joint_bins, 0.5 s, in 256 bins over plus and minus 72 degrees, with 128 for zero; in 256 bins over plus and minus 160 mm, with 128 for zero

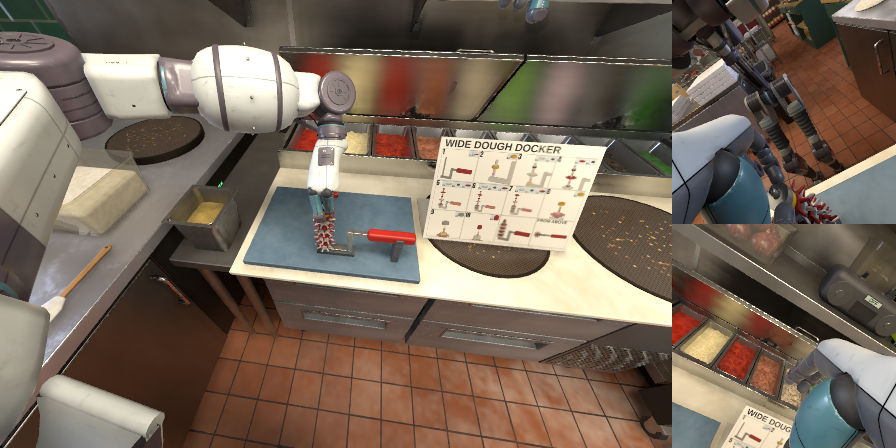R joints 112 35 -52 102 68 -112 54, 682 -124 1461, 0 0 -100, 100 0 0, 119, tips 21 -14 152, 30 130 154, 6 130 155. L joints 113 42 -104 100 129 -93 -113, 559 154 1081, -1 -3 -100, 98 21 -1, 11, tips 25 -35 133, 27 -79 136, 9 -55 79. Torso joints 527. Base. Head 14 48. Camera 155 21 1501, 65 17 -74, 25 -97 0

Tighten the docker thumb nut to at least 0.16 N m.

128 128 128 128 128 128 128 255 128 128 128 128 128 128 128 128 128 131 120 125 131 115 110 91 0 128 128 128 128 128 128 128 128 128 127 128 128 128 128 128
